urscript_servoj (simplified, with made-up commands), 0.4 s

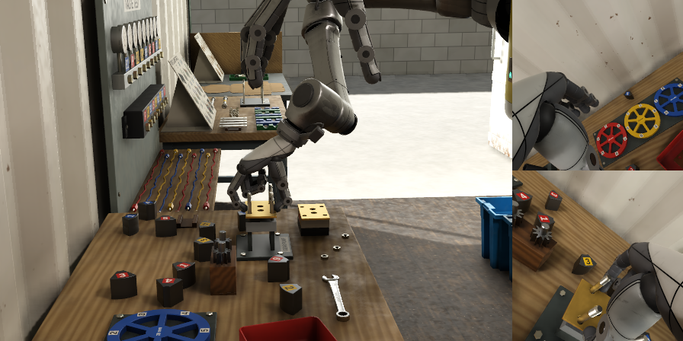R joints 82 60 -124 127 13 -59 122, 549 -205 939, 0 0 -100, 100 0 0, 31, tips 14 18 125, 17 82 124, 7 49 68, -11 46 61. L joints 85 102 -67 122 -92 67 -136, 499 342 1266, 0 0 -100, -100 0 0, 104, tips 9 10 133, 25 -112 135, 6 -113 135, -11 -113 131. Torso joints 832. Base. Camera 571 1071 1349, -1 -97 -25, -100 2 -2
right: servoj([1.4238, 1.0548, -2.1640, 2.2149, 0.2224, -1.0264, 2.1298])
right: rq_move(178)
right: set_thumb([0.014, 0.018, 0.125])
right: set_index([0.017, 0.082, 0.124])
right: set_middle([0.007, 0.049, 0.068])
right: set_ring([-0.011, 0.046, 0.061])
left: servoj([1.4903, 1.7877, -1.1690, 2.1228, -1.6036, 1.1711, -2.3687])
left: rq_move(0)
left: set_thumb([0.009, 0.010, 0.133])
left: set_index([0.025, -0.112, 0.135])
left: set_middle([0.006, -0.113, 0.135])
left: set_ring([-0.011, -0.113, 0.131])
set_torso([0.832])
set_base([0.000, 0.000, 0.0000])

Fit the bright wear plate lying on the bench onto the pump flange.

right: servoj([1.3992, 1.0434, -2.1594, 2.1971, 0.2060, -1.0285, 2.1355])
right: rq_move(215)
right: set_thumb([0.017, 0.043, 0.118])
right: set_index([0.020, 0.060, 0.116])
right: set_middle([0.007, 0.049, 0.069])
left: servoj([1.4900, 1.7881, -1.1692, 2.1236, -1.6037, 1.1707, -2.3685])
